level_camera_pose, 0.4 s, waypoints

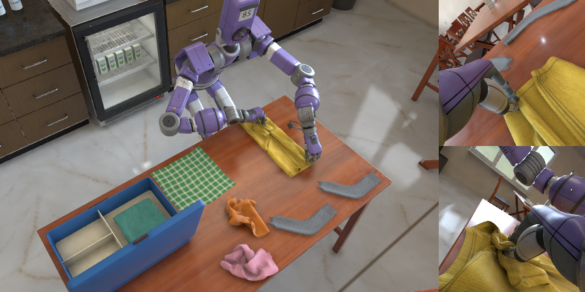R 253 1454 1389, 39 90 19, 80 -43 41, 0, tips 14 37 125, 21 52 126, 4 51 126, -13 47 121. L 467 1462 1152, 1 100 -3, -40 3 92, 0, tips 14 -39 125, 21 -51 126, 5 -45 124, -13 -47 122. Base. Camera 1486, 3 77 64, 100 -3 0
R563863597539590519580457541000t500500500i500500500m500500500r500500500 L617866538501600497460503592000t500500500i500500500m500500500r500500500 B500500500

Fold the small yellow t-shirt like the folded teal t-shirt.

R563864597539590519580457541017t501489499i500511499m500514499r499523502 L617866538501600497460503592017t501514500i500488500m499480502r499479500
